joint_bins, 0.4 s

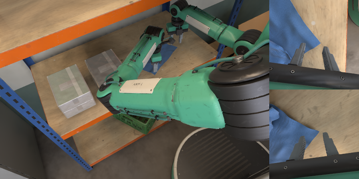R joints 38 -5 -15 59 5 -98 35, 684 -114 645, -2 -1 -100, -34 -94 2, 41. L joints 49 24 -71 84 53 -86 -55, 584 99 649, 0 -1 -100, -94 34 -1, 40. Torso joints 576. Camera 5 480 1412, 54 -23 -81, -49 -87 -7

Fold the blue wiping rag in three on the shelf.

124 129 128 119 127 142 129 94 122 126 125 118 124 139 121 94 128
